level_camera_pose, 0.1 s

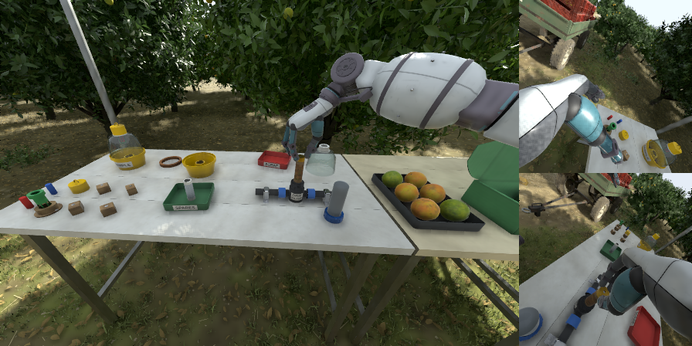R 134 240 531, 0 100 1, -100 0 -8, 18, tips 21 36 153, 33 75 155, 9 73 154. L -600 126 264, -13 46 88, 96 -14 22, 119, tips 21 14 152, 30 -130 154, 6 -130 154. Base. Head -1 30. Camera 421, 0 51 86, 100 0 0
R533560383500600501400500492018t500500500i500500500m500500500 L350531316487546588596486522119t500500500i500500500m500500500 B500500500 E500500

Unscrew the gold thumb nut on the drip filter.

R534561383500600500401500490004t500504500i499498499m500499500 E501500
